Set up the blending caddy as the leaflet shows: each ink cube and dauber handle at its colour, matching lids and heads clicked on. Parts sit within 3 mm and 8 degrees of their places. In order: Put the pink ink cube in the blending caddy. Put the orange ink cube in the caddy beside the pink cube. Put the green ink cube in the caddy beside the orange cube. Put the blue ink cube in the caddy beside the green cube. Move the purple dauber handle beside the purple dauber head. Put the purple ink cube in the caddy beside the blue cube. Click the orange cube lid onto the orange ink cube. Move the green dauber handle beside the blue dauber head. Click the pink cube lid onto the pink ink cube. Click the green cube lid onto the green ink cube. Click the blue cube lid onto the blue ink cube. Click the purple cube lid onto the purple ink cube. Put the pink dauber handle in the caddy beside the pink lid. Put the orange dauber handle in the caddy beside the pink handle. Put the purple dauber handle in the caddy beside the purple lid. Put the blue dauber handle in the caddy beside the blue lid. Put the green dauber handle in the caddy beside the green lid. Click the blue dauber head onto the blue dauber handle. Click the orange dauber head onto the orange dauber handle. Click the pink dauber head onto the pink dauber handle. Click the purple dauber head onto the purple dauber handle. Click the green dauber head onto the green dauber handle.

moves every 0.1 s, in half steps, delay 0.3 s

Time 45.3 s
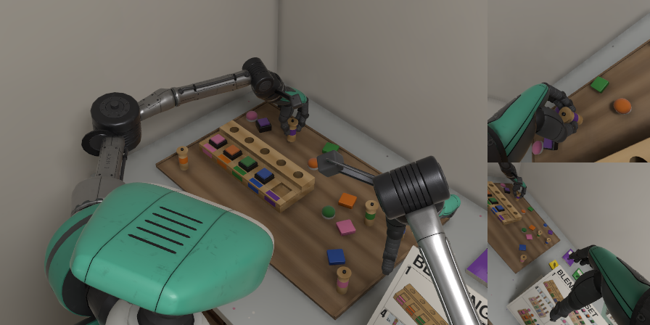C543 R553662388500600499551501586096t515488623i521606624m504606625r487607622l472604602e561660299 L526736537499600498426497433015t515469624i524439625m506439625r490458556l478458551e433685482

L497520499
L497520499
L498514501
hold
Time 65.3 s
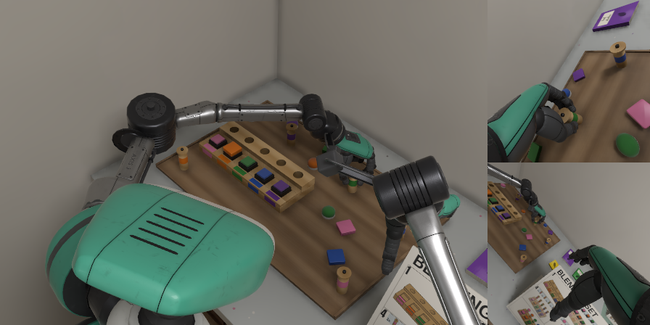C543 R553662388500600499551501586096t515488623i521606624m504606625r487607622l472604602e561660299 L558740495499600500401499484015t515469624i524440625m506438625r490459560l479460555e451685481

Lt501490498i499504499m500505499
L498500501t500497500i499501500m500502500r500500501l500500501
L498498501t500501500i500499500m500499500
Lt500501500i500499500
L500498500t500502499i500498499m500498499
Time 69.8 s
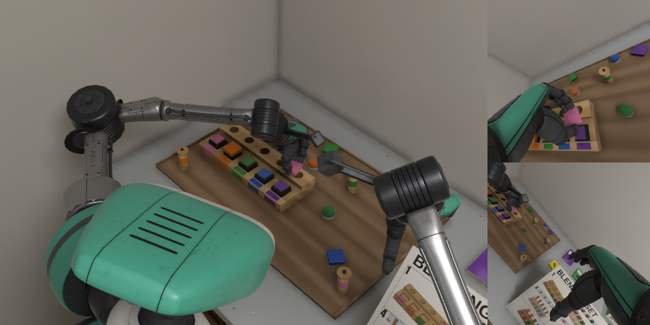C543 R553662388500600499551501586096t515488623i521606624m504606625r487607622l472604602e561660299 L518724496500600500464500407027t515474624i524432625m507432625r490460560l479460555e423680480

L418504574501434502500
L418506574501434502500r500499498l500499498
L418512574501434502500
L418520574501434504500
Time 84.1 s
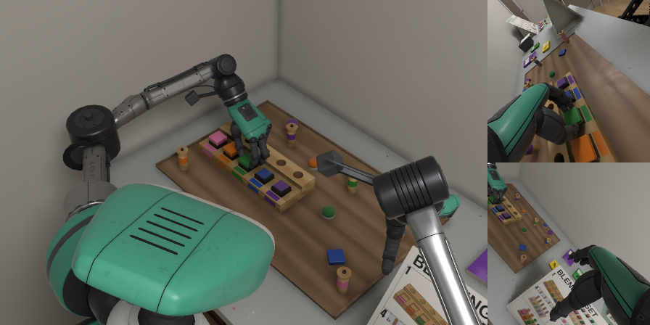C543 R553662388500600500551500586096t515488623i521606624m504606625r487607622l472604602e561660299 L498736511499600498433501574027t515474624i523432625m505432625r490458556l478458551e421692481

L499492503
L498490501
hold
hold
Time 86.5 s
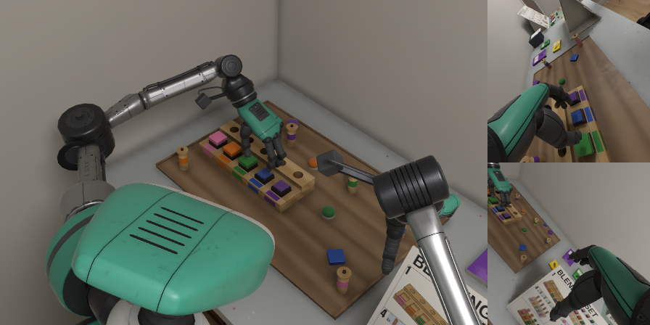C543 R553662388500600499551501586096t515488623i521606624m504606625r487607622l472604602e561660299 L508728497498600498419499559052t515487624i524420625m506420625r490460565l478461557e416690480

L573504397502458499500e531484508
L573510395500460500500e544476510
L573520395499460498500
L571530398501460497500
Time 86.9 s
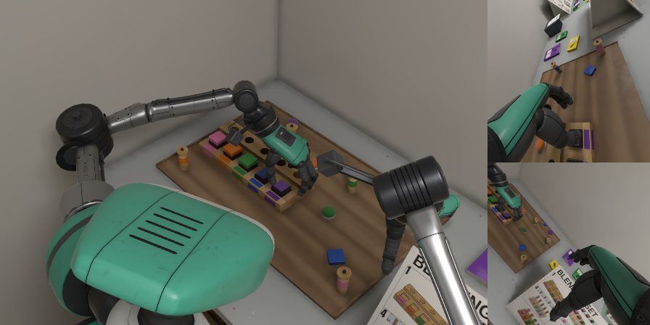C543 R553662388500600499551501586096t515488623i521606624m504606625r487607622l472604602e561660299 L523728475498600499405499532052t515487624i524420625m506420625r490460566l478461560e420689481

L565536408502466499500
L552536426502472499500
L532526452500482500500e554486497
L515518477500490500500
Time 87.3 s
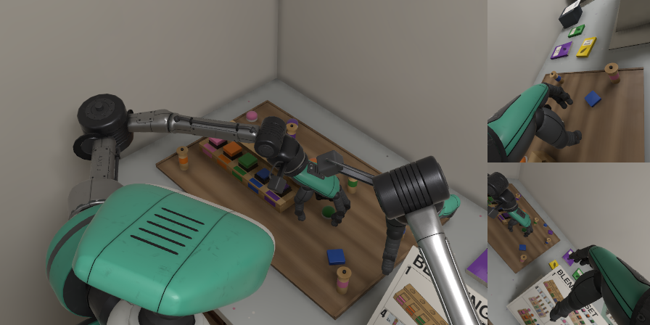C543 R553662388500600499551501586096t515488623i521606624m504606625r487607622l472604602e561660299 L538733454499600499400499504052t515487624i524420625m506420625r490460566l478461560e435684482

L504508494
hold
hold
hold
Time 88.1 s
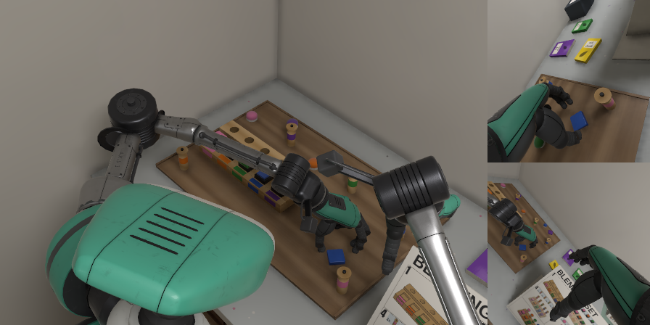C543 R553662388500600499551501586096t515488623i521606624m504606625r487607622l472604602e561660299 L544740446499600500400499492051t515487625i524420625m506420625r490460566l478461560e443683482

Lt500496500i500505500m500505500
Lt500496500i500505500m500505500
Lt500496500i500505500m500505500
Lt500495500i500505500m500505500
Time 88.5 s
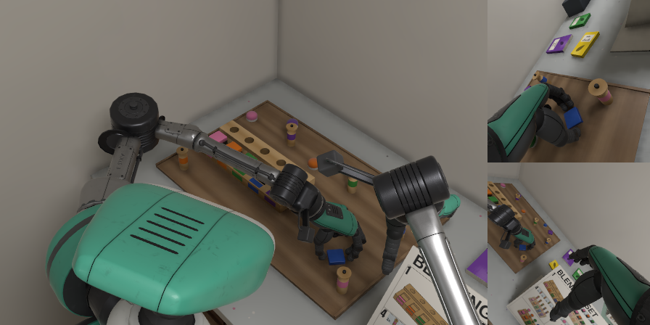C543 R553662388500600499551501586096t515488623i521606624m504606625r487607622l472604602e561660299 L543746446499600499400499492039t515481625i524427626m506427625r490460566l478461560e443686482

L496486506500504500500t500495500i500505500m500505500
L489470517500508500500t500498500i500501500m500501500
L471444543500520500500t502482496i499508498m500508497r500500498l501499499
L452426568500532500500t504465488i498516495m500515493r500500497l501500497
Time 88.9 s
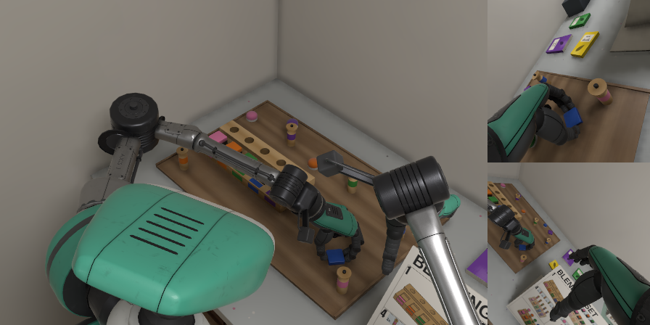C543 R553662388500600499551501586096t515488623i521606624m504606625r487607622l472604602e561660299 L543745446499600500400499493031t515478625i524432626m506432626r490460566l478461560e442686482

L441420589500542500500t505456480i497522492m499521490
L434432600500546500500r500500497l501500497
L431456604500550500500t505457480i497524491m499523490r500500497l501499497
L429480604500550500500e459510493
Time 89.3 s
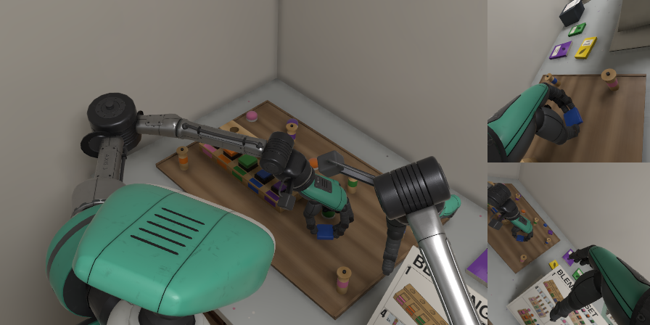C543 R553662388500600500551501586096t515488623i521606624m504606625r487607622l472604602e561660299 L534731459499600500401499514028t515475624i524432626m506433625r490460564l479461557e428686482

L431496604498550501500i498525491r500500497l500500498
L431504604498550501500l500500498
L434520599498548501500i497524491m497523489r500499497l500500498
L440532588500544500500
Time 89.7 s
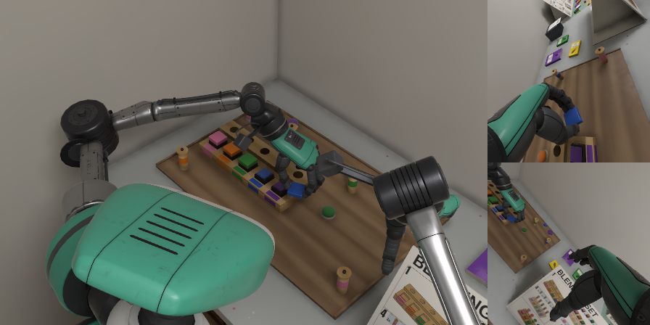C543 R553662388500600499551501586096t515488623i521606624m504606625r487607622l472604602e561660299 L521725481500600500412500548027t515475624i524433626m508432625r490460560l479460554e419689481

L456532561501532502500r500499498l500499498
L474524535501518502500
L490512514501508502500
Lr500499499l500499499
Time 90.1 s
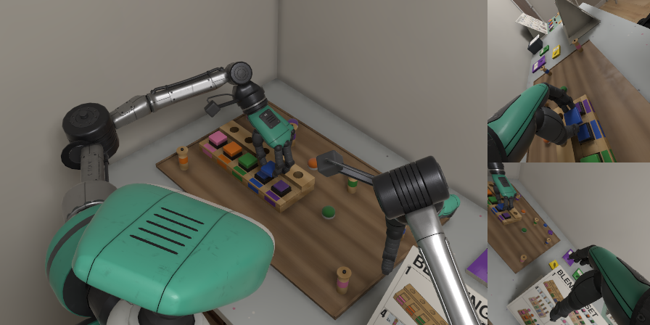C543 R553662388500600499551501586096t515488623i521606624m504606625r487607622l472604602e561660299 L509730498501600498430502571027t515475625i525433626m506432625r490459558l479460552e421691481

L498500501
L498500501501500502500
Lr499498499
L500500500
L499508498
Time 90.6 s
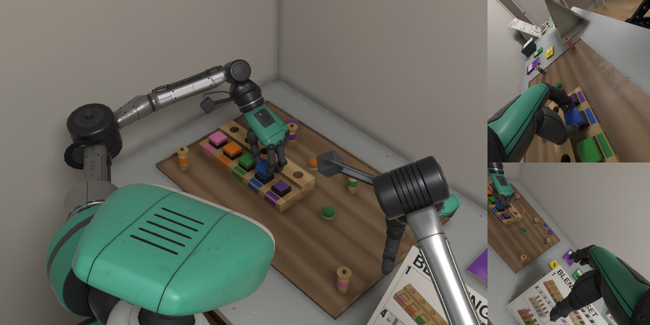C543 R553662388500600499551501586096t515488623i521606624m504606625r487607622l472604602e561660299 L508732500500600499433501574027t515475625i525433626m506432625r490458556l478459551e422691481

L497516499
L497522499
L500524500502498499500
L500526500
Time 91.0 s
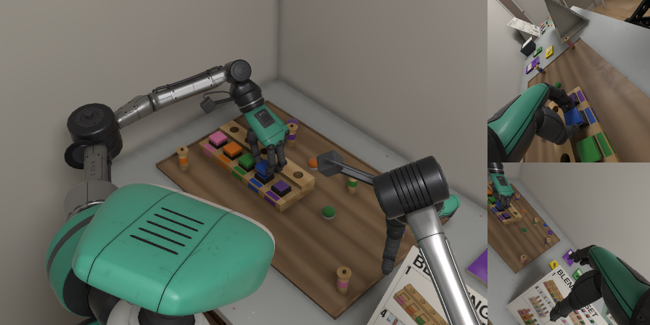C543 R553662388500600499551501586096t515488623i521606624m504606625r487607622l472604602e561660299 L508733500499600499433501574027t515475625i525433626m506432625r490457556l478458550e422691481

L500528500t507457479e500498500
L498528501
L499522503t506456479m499522491
L499506503
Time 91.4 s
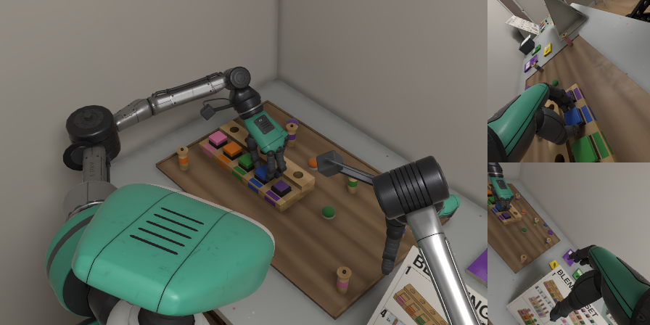C543 R553662388500600500551500586096t515488623i521606624m504606625r487607622l472604602e561660299 L508736500500600500432501573027t515476624i525434625m506433625r489457556l478458550e421692481

L499492503
L498490501
hold
hold
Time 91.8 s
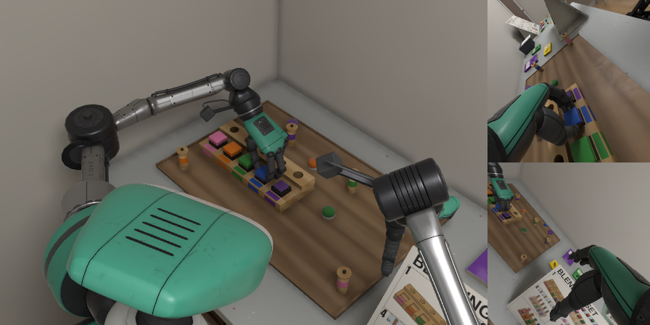C543 R553662388500600499552501586096t515488623i521606624m504606625r487607622l472604602e561660299 L508736500500600500432500573027t515476624i525434625m507433625r489457556l478458550e421691481

hold
hold
hold
L500506500t502476493i497512497m499512496
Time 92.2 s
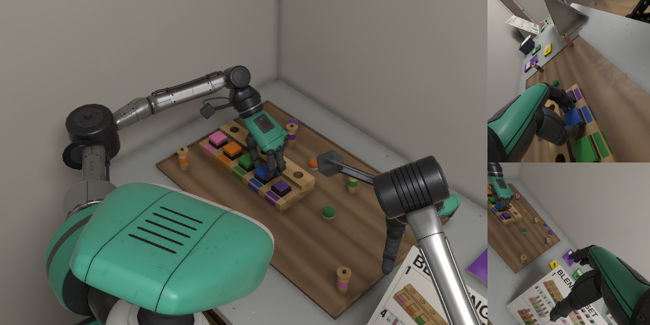C543 R553662388500600499551501586096t515488623i521606624m504606625r487607622l472604602e561660299 L507735500500600500432500573027t515476624i525434625m507433625r489457556l478458550e421691481

L500510500t499500500i500501500m500501500
Lt500501500i500499500m500499500
Lt500501500i501499500m500498500
L498500501t500501500i500498500m500498500
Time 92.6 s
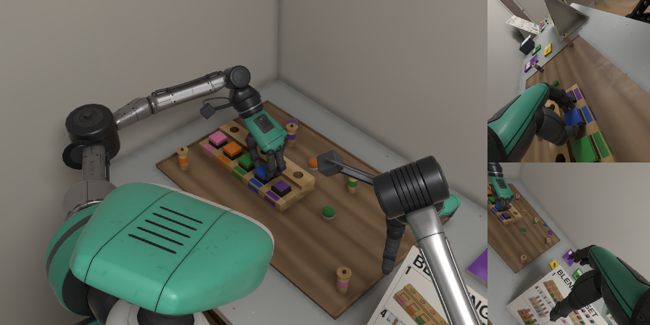C543 R553662388500600499551501586096t515488623i521606624m504606625r487607622l472604602e561660299 L508736500500600500432500573028t515476624i525433626m507433626r489457556l478458550e421691481

L498494501t500502500i500497500m500497500
L498482501t500507499i499491499m500492499r500502504l500501503
L500470500t501504500i499493500m499494500r500501504
L506454500i499496500m499497500r500502507l501502506
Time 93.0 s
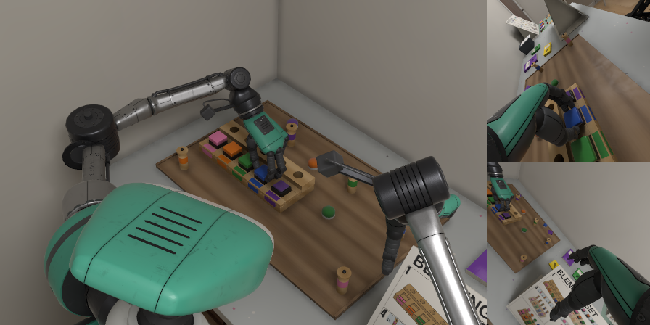C543 R553662388500600499551501586096t515488623i521606624m504606625r487607622l472604602e561660299 L507736500500600500432500573033t514479624i525431626m507430626r489457556l478458550e421691481

L516446498498498501500t500499500r500500504l501501503
L544458493498490501500r500500504
L574476486500482500500t500499500r500500502l500500502
L600492483502476499500r500500502e562480507
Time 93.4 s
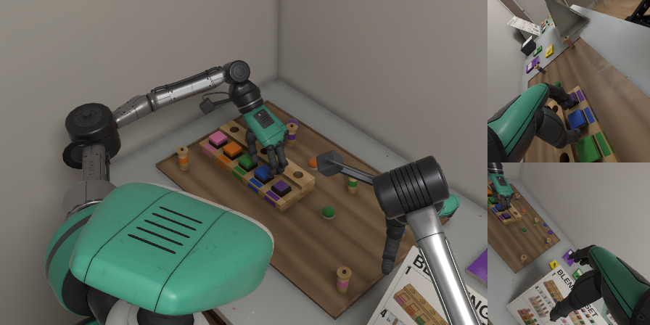C543 R553662388500600499551501586096t515488623i521606624m504606625r487607622l472604602e561660299 L508729500500600500432500573044t515483624i524424625m506424626r490459561l478460555e423690481

L616498479502474499500r500500502
L622498479500472500500l501500502
L622502477500472500500r500501501
L622502479502472499500
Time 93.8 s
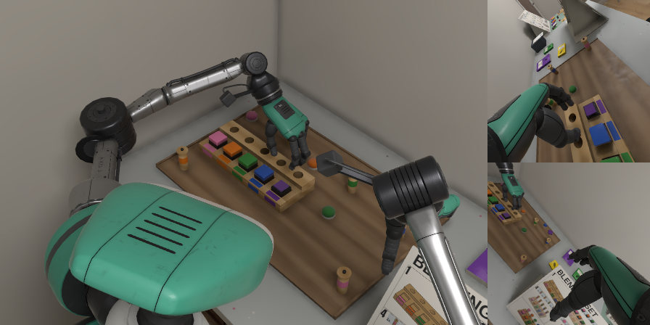C543 R553662388500600499551501586096t515488623i521606624m504606625r487607622l472604602e561660299 L525725497499600499423500564043t515482624i524424625m506425626r490459564l478461558e435686482

L622504479502470499500r500501501e589484481
L622512479502470499500
L622522479504470499500
L622534477503472497500
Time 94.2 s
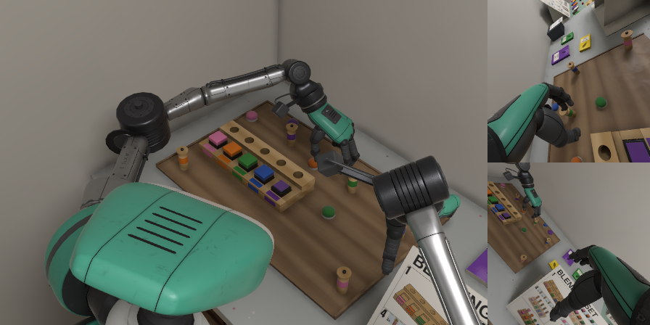C543 R553662388500600499551501586096t515488623i521606624m504606625r487607622l472604602e561660299 L550725493498600499412499547043t515482624i524424625m506425626r490460566l479461559e455684480

L616542479501474497500
L594544483502478499500
L570542487502482499500
L538532495
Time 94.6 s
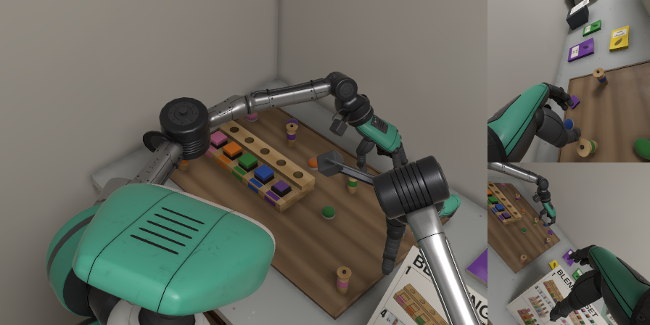C543 R553662388500600499551501586096t515488623i521606624m504606625r487607622l472604602e561660299 L575730488499600499404499528043t515482624i524424625m506425626r490460566l479461559e477686471

L515522499
hold
L499502503502498499500
hold
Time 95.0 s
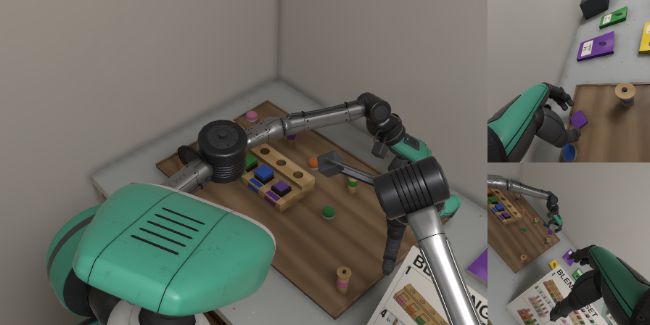C543 R553662388500600499551501586096t515488623i521606624m504606625r487607622l472604602e561660299 L588738485498600499402499518043t515482624i524424625m506425626r490460566l479461559e487690464

hold
L499522498500502500500m500501500
L499540496499504498500t500495499i499503499m500503499r500500499
L499538496t500499500i500502500m500501500r501500500e499512504
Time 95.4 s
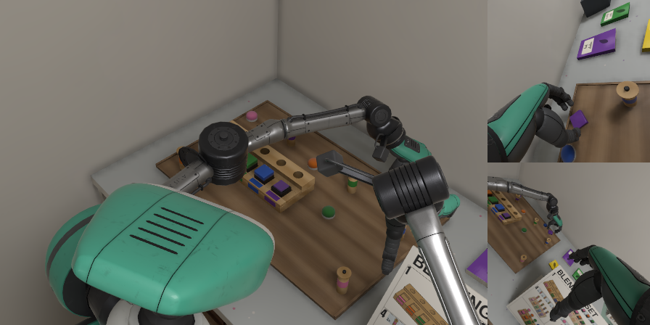C543 R553662388500600499551501586096t515488623i521606624m504606625r487607622l472604602e561660299 L588738485499600499401499517043t515482624i524424625m506425626r490460566l479461559e486690464

L500520500t500496500i500502500m500502500r500500499
Lt500501500i500500501m500499500r500500501
L499502498t500501500r499500500
hold
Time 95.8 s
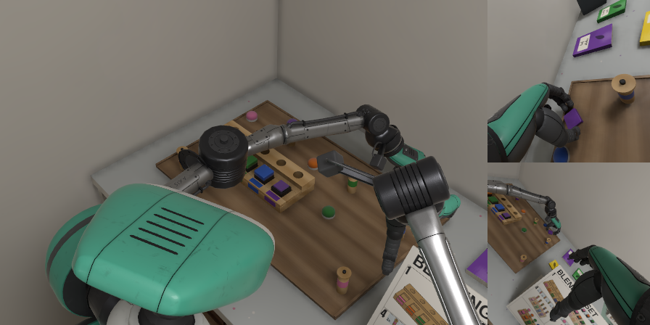C543 R553662388500600499551501586096t515488623i521606624m504606625r487607622l472604602e561660299 L588745485499600499402500519039t515480624i524426625m506426625r490460566l479461559e486692464

hold
Lt500498500i500504499m500502500
L500500500501500502500t500496500i500507499m500504500r501500500
Li500506500
Lt500496500i500504500m500504500
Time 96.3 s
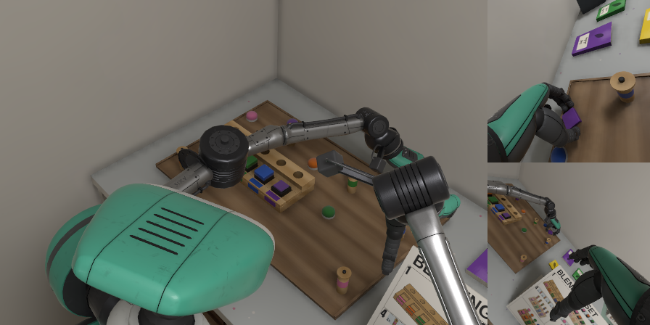C543 R553662388500600499551501586096t515488623i521606624m504606625r487607622l472604602e561660299 L588745485500600499402500519039t515480624i524426626m506426625r489460566l479461559e486693464

Lt500501500i500498500m500504500
L498498501m500504500
L498486501t500499500i500502500m500499500
L492470501500502500500t501481496i499510498m500505498r500500498l500500499
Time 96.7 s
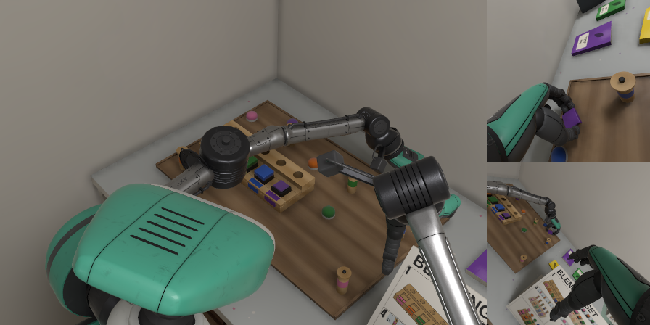C543 R553662388500600499551501586096t515488623i521606624m504606625r487607622l472604602e561660299 L588745485499600499402499519032t515478624i524431626m506431625r490460566l479461559e487693464

L468444501499510498500t503465489i498518495m499513495r500500497l500500497
L439424501499518498500t505457481i497523492m499520491
L408418506500526500500r500500497
L387426505498532501500i497524492m499522491r500500497l501499498e399466549
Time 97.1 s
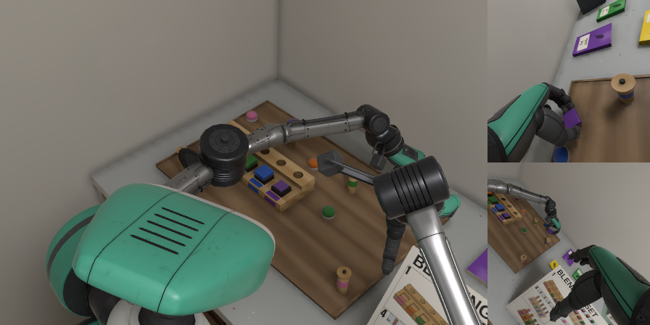C543 R553662388500600499551501586096t515488623i521606624m504606625r487607622l472604602e561660299 L587741485499600499402499520029t515476624i524432625m506432625r490460565l479461559e483690467

L377450506498536501500l501499498e397478544
L374474505498538501500i497524491r500500497l501499498
L374492505498538501500t506459481l500500498
L375498507498536501500m501521490r499500497l500500498
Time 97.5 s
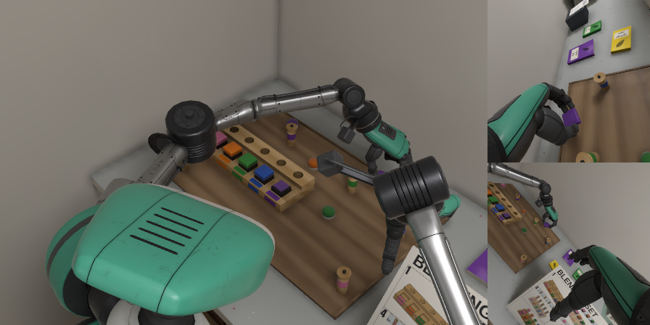C543 R553662388500600499551501586096t515488623i521606624m504606625r487607622l472604602e561660299 L567726486500600500408500538027t514474624i524432625m505432625r491460561l479460556e462683477

L373506508497536503500
L375514507497536503500r500499498l500499498e415514505
L387526505499534503500e426514501
L403532503498530501500e435518498
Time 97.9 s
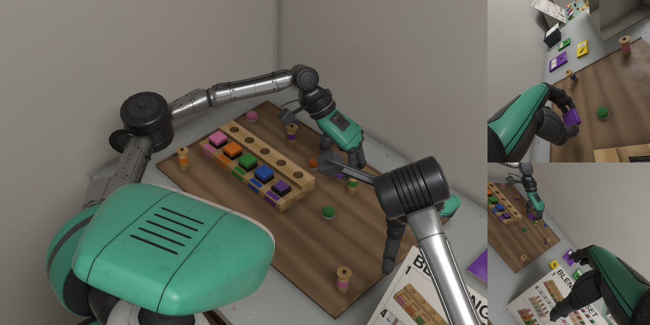C543 R553662388500600499551501586096t515488623i521606624m504606625r487607622l472604602e561660299 L541724488501600500421500561027t514475624i525433625m506433625r490460558l479460553e442686482

L435530502498520501500r499499499l500499499e456514497
L465520502499510503500
L485510501
L496504499t507458481r500498499
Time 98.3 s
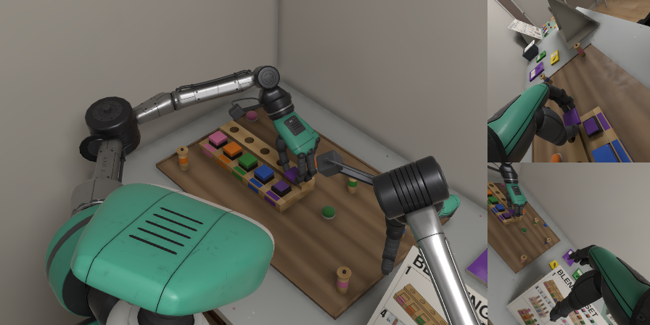C543 R553662388500600499551501586096t515488623i521606624m504606625r487607622l472604602e561660299 L519729489500600499436501577027t514475624i525433625m508433625r491459557l479459552e428689482

hold
L500500500
L500502500
L498508501498494501500
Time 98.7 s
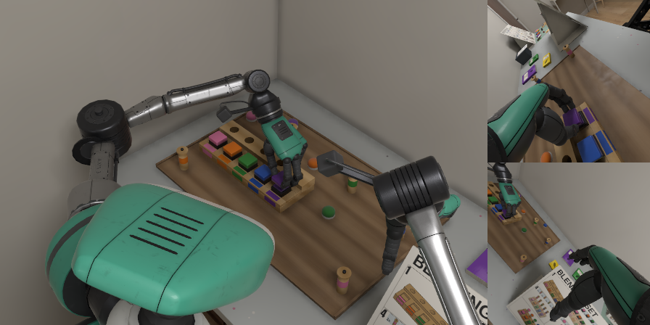C543 R553662388500600499551501586096t515488623i521606624m504606625r487607622l472604602e561660299 L516731490499600499438500579027t515475624i525433625m508433625r490458556l478458551e427689482

L497516499498490501500
L497522499498492501500
L500524500
L500526500
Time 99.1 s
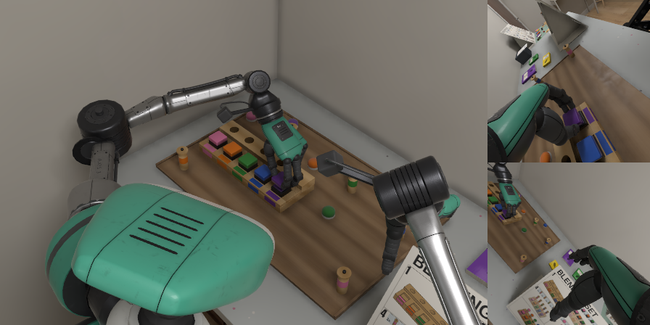C543 R553662388500600499551501586096t515488623i521606624m504606625r487607622l472604602e561660299 L516733490499600498436501577027t515475624i525433625m508433625r490457556l478458551e426690482

L500528500
L498528501
L498520501
L498506501
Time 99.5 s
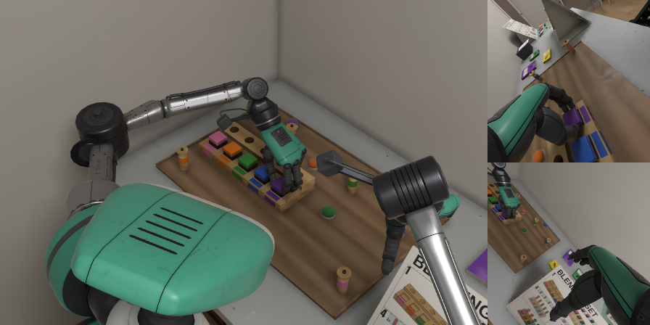C543 R553662388500600500551500586096t515488623i521606624m504606625r487607622l472604602e561660299 L516736489499600498434501575027t515476624i525434625m508433624r490457556l478458551e426691482

L498492501t505457480i496521492m498519492
L498490501
hold
hold
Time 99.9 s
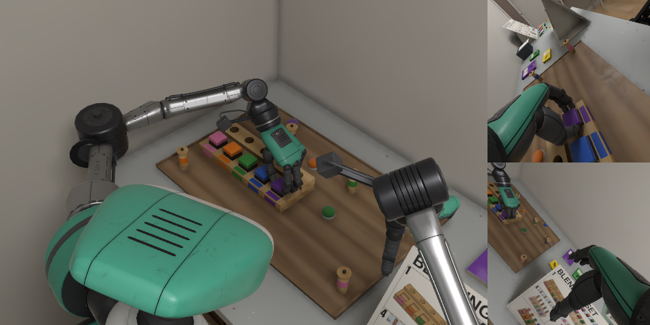C543 R553662388500600499552501586096t515488623i521606624m504606625r487607622l472604602e561660299 L516736489499600498434501575027t515476624i525434625m507434624r490457556l478458551e426691482

L500496500
hold
hold
L500506500t505463485i497519494m498518493
